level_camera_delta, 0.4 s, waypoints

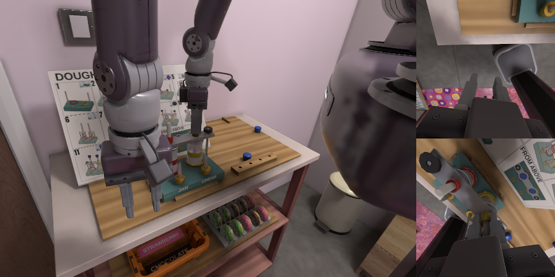R -16 273 549, 1 100 0, -7 0 100, 19. L -94 288 267, -1 100 0, 93 1 38, 33. Base. Camera 438, 3 49 87, 100 -7 0

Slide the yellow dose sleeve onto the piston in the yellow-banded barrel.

R500501501500501500515 L500500500 B500500500
